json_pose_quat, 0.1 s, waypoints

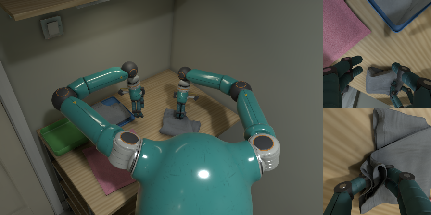R 534 2 826, -28 4 -96, -95 16 29, 0, tips 0 -10 145, 12 5 147, -12 5 147. L 467 206 922, -3 -20 -98, 99 -14 0, 56, tips 0 37 145, 12 -36 147, -12 -36 147. Base. Camera -494 146 1820, 74 -3 -67, 0 -100 4
{"right": {"position": [0.534, 0.002, 0.826], "rotation": [0.097, 0.641, -0.754, -0.107], "gripper": 0.000, "thumb": [0.000, -0.010, 0.145], "index": [0.012, 0.005, 0.147], "middle": [-0.012, 0.005, 0.147]}, "left": {"position": [0.467, 0.206, 0.922], "rotation": [0.065, 0.751, 0.652, -0.078], "gripper": 0.056, "thumb": [0.000, 0.037, 0.145], "index": [0.012, -0.036, 0.147], "middle": [-0.012, -0.036, 0.147]}, "base": [0.000, 0.000, 0.000]}

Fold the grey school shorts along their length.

{"right": {"position": [0.539, 0.002, 0.825], "rotation": [0.093, 0.641, -0.755, -0.102], "gripper": 0.027, "thumb": [0.000, -0.029, 0.146], "index": [0.012, 0.028, 0.147], "middle": [-0.012, 0.028, 0.147]}, "left": {"rotation": [0.063, 0.751, 0.653, -0.078], "index": [0.012, -0.036, 0.146], "middle": [-0.012, -0.037, 0.147]}}
